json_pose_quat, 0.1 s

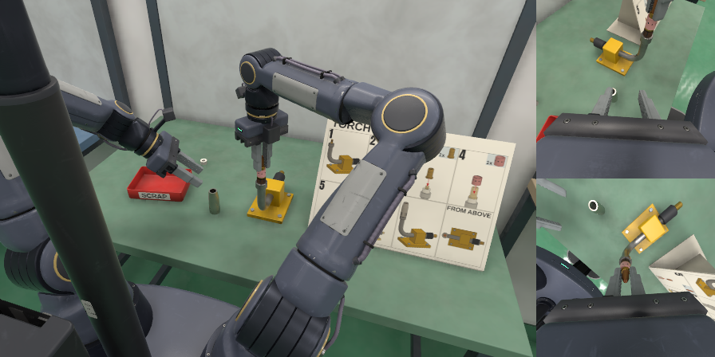R 430 -52 202, 0 0 -100, 81 -59 0, 14. L 406 107 150, 29 -66 -69, -91 -41 0, 46. Base. Camera -227 -261 662, 78 23 -59, 29 -96 1
{"right": {"position": [0.430, -0.052, 0.202], "rotation": [0.001, 0.892, 0.451, 0.001], "gripper": 0.014}, "left": {"position": [0.406, 0.107, 0.150], "rotation": [0.212, 0.772, -0.502, 0.328], "gripper": 0.046}, "base": [0.000, 0.000, 0.000]}

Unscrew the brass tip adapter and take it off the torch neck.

{"right": {"rotation": [0.000, 0.894, 0.447, 0.000], "gripper": 0.028}}
